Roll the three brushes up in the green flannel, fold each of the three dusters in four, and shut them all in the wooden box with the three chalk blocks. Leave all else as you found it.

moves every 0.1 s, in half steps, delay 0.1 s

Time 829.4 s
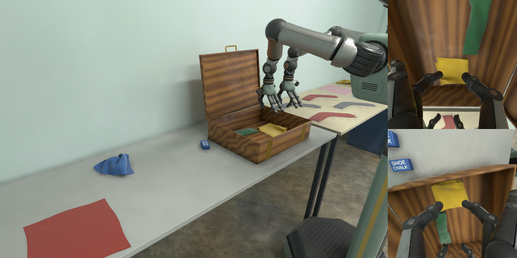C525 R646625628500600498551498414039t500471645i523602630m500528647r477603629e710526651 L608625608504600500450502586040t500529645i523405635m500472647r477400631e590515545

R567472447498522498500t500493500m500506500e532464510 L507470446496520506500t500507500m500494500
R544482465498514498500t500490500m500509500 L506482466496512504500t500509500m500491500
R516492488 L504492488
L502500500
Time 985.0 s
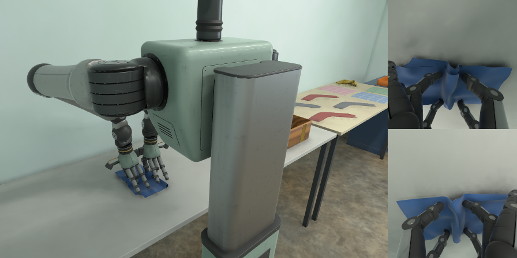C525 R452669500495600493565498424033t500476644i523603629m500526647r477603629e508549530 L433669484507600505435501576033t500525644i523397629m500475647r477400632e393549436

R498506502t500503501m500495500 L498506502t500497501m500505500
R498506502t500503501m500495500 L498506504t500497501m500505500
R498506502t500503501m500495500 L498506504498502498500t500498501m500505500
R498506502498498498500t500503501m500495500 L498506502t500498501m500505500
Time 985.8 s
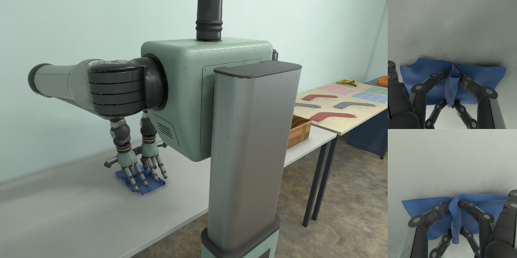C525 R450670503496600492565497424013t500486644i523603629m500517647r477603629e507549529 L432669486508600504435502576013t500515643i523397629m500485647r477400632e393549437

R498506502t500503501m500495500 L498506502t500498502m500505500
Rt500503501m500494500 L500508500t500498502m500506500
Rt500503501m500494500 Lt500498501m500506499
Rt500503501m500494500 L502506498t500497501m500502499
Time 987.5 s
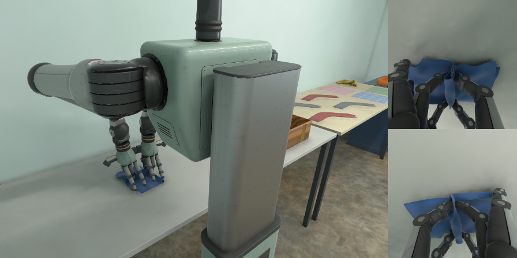C525 R450668503496600491565496424000t500492644i523585642m500510647r477585642e507548530 L431667487509600503435503576001t500509643i523416642m500490646r477414642e393548437

R504468496 L502468496i500504502
R504466496 L504464496
R504460496 L504462496r500503501
R504458494 L504458496498502500500r500505502
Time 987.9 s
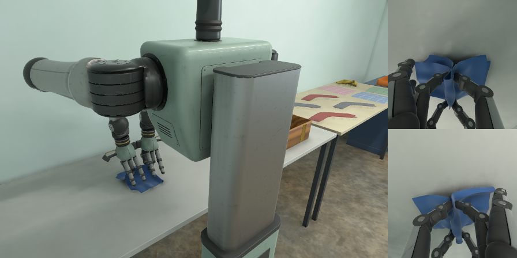C525 R450660503496600491565496424000t500492644i523586642m500510647r477586642e509543531 L432659486509600503435503576001t500509643i523422645m500490646r477418643e391543435

R506456494 L504456494
R506454494502500500500 L506454494
R506452492 L506452492
R508448492e506464502 L506448492e496464492
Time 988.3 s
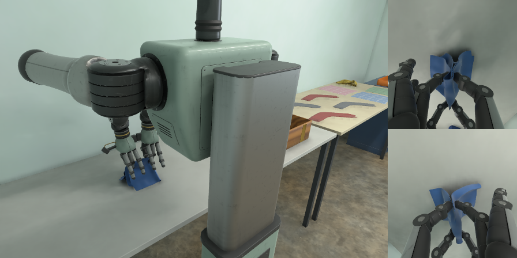C525 R451651502495600492565497424000t500492644i523586642m500510647r477586642e511536532 L432650485509600502436504577001t500509643i523422645m500490646r477422645e390537433

R508444492500502500500e508460502 L506446490500502500500e496460490
R508442490 L508442490
R510440488 L508440490
R510438488 L508436490
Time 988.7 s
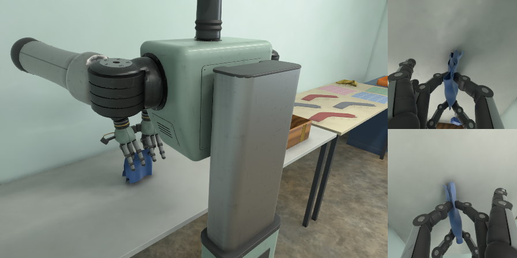C525 R452640500495600492564497423000t500492644i523587642m500510647r477586642e513530533 L434640484509600503436504577001t500509643i523422645m500490646r477422645e389530431

R508438488 L508438490
R510438488500502498500 L508438490500502500500
R510436490 L508438490
R510436488 L508438488e504456486
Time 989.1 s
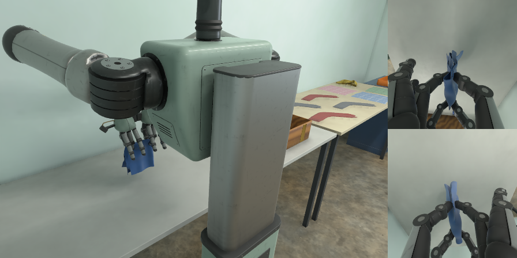C525 R454627498495600492564497423000t500492644i523587642m500510647r477586642e516522533 L435626482509600503437503577001t500509643i523422645m500490646r477422645e388522428

R510438488 L508438490e504458486
R510438488 L508436490
R510438490500502500500e514460492 L508438488
R508446490 L506448490500502500500
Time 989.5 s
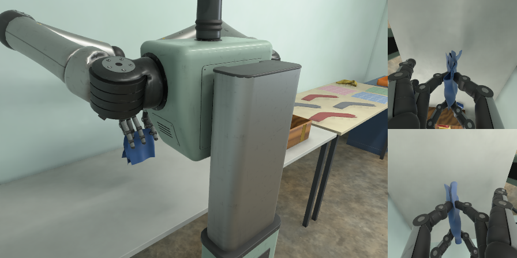C525 R456613495495600492563497423000t500492644i523587642m500510647r477586642e520514533 L436613480509600503437503578001t500509643i523422645m500490646r477422645e388513424

R504470494 L504470494
R502492498
hold
hold
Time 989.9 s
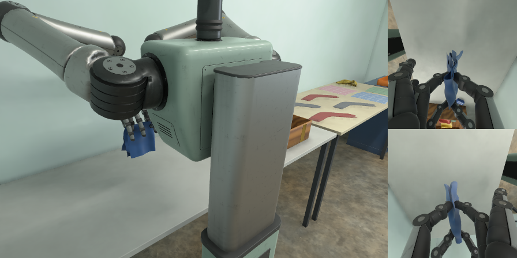C525 R456606494495600492563497422000t500492644i523587642m500510647r477587642e522509532 L437606479509600503438503578001t500509643i523422645m500490646r477422645e389510421

hold
hold
R504498498
R504498498
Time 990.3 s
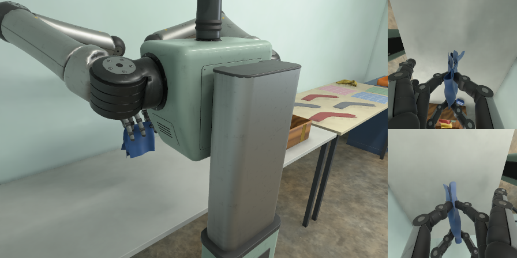C525 R456606494495600492563497422000t500492644i523587642m500510647r477587642e522509532 L437606479509600503438503578001t500509643i523422645m500490646r477422645e389510421

L502500498
hold
hold
L502498498
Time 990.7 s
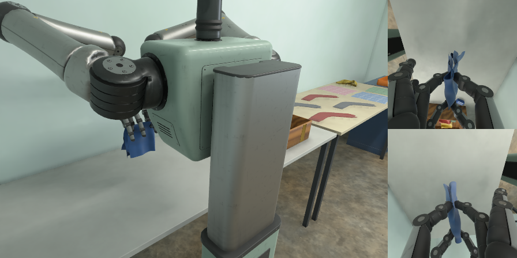C525 R457606494495600492563497422000t500492644i523587642m500510647r477587642e522509532 L437606479509600503438503578001t500509643i523422645m500490646r477422645e389510422

hold
hold
hold
B499497500
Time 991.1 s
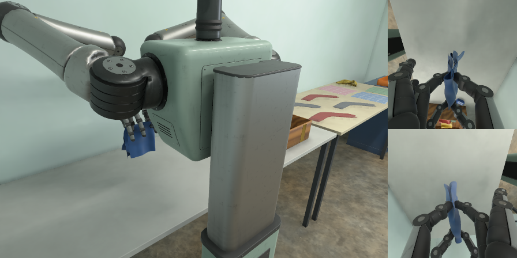C525 R457606494495600492563497422000t500492644i523587642m500510647r477587642e522509532 L437606479509600503438503578001t500509643i523422645m500490646r477422645e389510422

B498491500
B497484500
B495477501
B493471501
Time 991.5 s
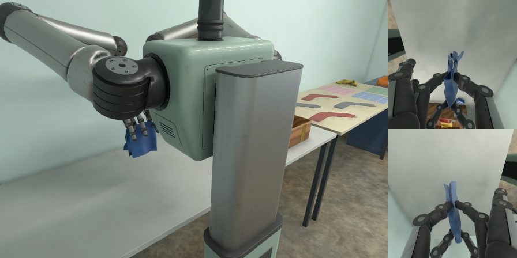C525 R459606495496600492563497422000t500492644i523587642m500510647r477587642e525509533 L440606480509600503438503578001t500509643i523422645m500490646r477422645e392510423

B492464501
B491458501
B489453501
B488448501
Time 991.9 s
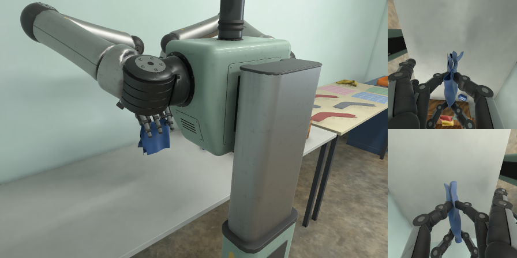C525 R475606503496600492563497422000t500492644i523587642m500510647r477587642e543509542 L456606488509600503437503578001t500509643i523422645m500490646r477422645e411510432

B487444501
B486439501
B486436501
B485434501
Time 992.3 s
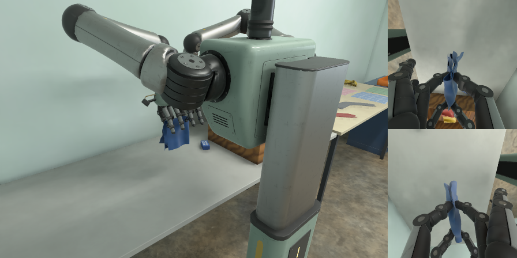C525 R495606513496600492563497423000t500492644i523587642m500510647r477587642e560509551 L476606497509600503437503578001t500509643i523422645m500490646r477422645e428510440

B484431501
B484430502
B485429502
B484429501
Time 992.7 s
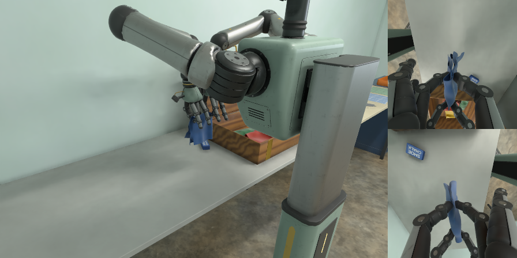C525 R522606526495600492564497423000t500492644i523587642m500510647r477587642e587509564 L503606511509600503437503577001t500509643i523422645m500490646r477422645e455510453

B484430501
B485432501
B485433502
B486436502
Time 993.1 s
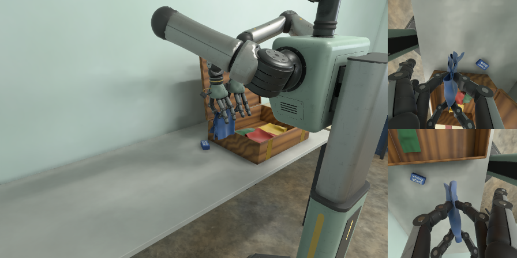C525 R550606540495600492564497423000t500492644i523587642m500510647r477587642e614509579 L531606525509600503437503577001t500509643i523422645m500490646r477422645e483510467

B486440501
B487444501
B488448501
B490453501
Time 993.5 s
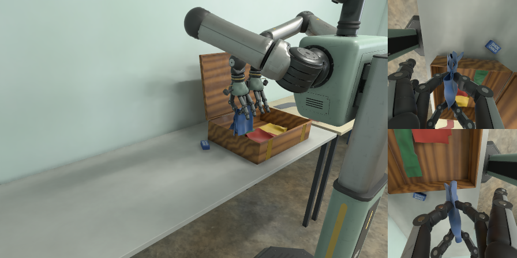C525 R574606553495600492564497423000t500492644i523587642m500510647r477587642e638509591 L555606537509600503436503577001t500509643i523422645m500490646r477422645e507510478

B491459501
B492465501
B493470500
B495477500
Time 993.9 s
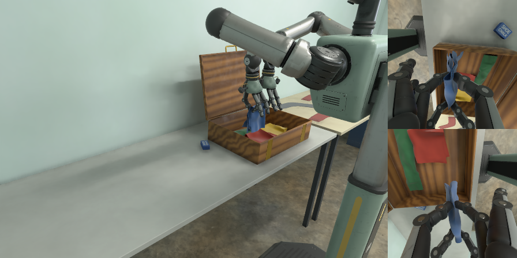C525 R592606562495600492564497424000t500492644i523587642m500510647r477587642e657509601 L573606546509600503436503577001t500509643i523422645m500490646r477422645e527510488

B497484500
B498491500
hold
hold
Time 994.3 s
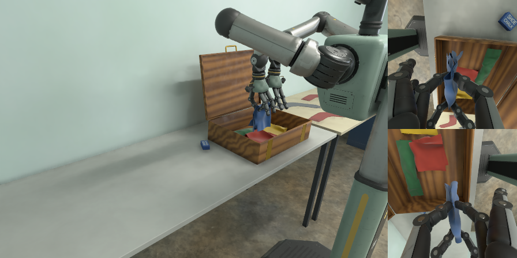C525 R598606565495600492564497424000t500492644i523587642m500510647r477587642e662509603 L579606549509600503436503577001t500509643i523422645m500490646r477422645e531510490

hold
hold
hold
hold
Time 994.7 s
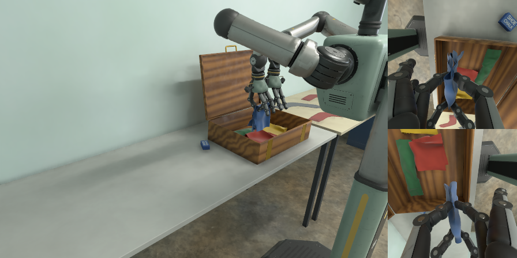C525 R597606564496600492564497424000t500492644i523587642m500510647r477587642e661509603 L578606548509600503436503577001t500509643i523422645m500490646r477422645e531510490

hold
hold
hold
hold
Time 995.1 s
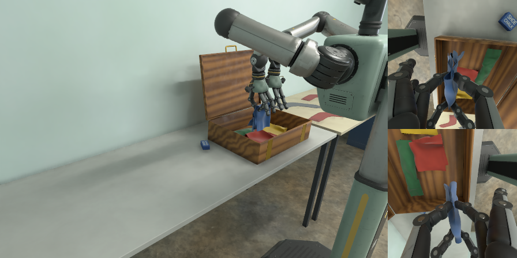C525 R597606564496600492564497424000t500492644i523587642m500510647r477587642e661509603 L578606548509600503436503577001t500509643i523422645m500490646r477422645e531510490

hold
hold
hold
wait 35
R502524500490500496500 L502524500490500496500
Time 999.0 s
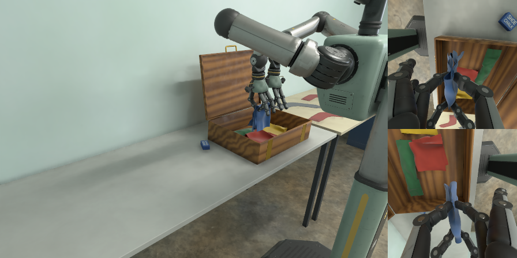C525 R597606564496600492564497424000t500492644i523587642m500510647r477587642e661509603 L578606548509600503436503577001t500509643i523422645m500490646r477422645e531510490

R504550502480502494500 L504550502480502494500
R504562506476502492500 L504562506476502492500
R504560504478502492500 L504558506478502492500
R506556498480502492500 L504556498480502490500
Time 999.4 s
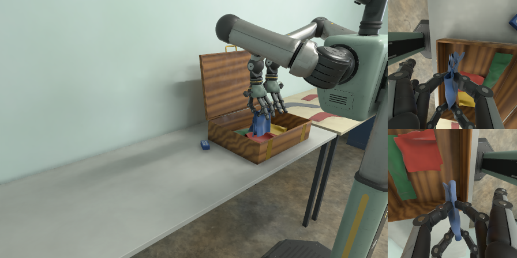C525 R598617565501598478563483424000t500492644i523587642m500510647r477587642e661520607 L579616549514598489437517576001t500509643i523422645m500490646r477422645e534518500

R506550492480500490500 L506550492482500490500
R508546490482500488500 L508548488482500488500
R508544490484500486500 L508546488484500486500
R508544490484500486500 L508544490484500486500
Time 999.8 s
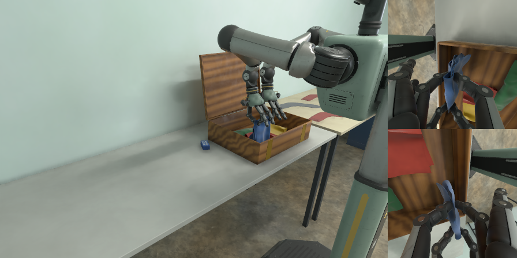C525 R599627564507594466561469427000t500492644i523587642m500510647r477587642e660527607 L580626548521595476439531573001t500509643i523422645m500490646r477422645e536524505

R508544490484500488500 L508542490486500488500
R508540492490500492500e478528488 L508540492490500492500
R506536492496500496500 L508536492494500496500
R506532492498500498500 L506534492498500498500
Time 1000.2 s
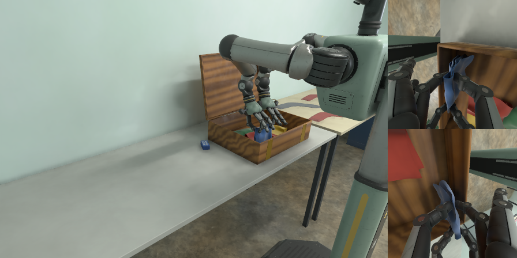C525 R600636562515589456558456431000t500492644i523587642m500510647r477587642e655535606 L581636546529590467443544569001t500509643i523422645m500490646r477422645e538533510

R504532496498500498500 L504530496500500498500
R496526504 L496526504e510510514
R488520514 L488520514e514506518
R480512522 L482514522
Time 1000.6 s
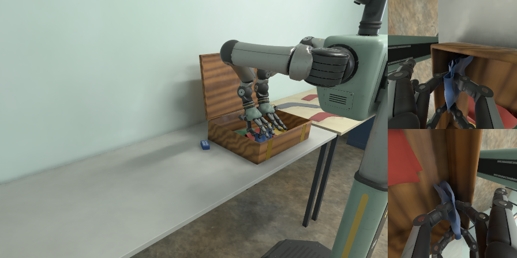C525 R600644562516587454557454432000t500492644i523587642m500510647r477587642e652540604 L581644546530589465443546568001t500509643i523422645m500490646r477422645e541537513

R476510528502500502500 L478510526
R474508530 L474508530502500502500
R474508528502500502500 L474508530
R476512528504500504500 L476512528504500504500
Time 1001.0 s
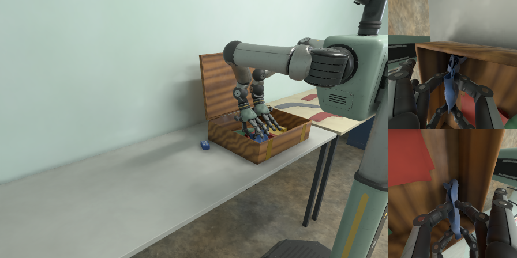C525 R595646569516588455558455432000t500492644i523587642m500510647r477587642e647541602 L576646553530589466443545569001t500509643i523422645m500490646r477422645e544539517

R478514528508500506500 L478514528508500506500
R478516528510502508500 L476518526510500508500
R476518526510500508500 L478520526510500508500
R478520524510500508500 L480520526510500510500
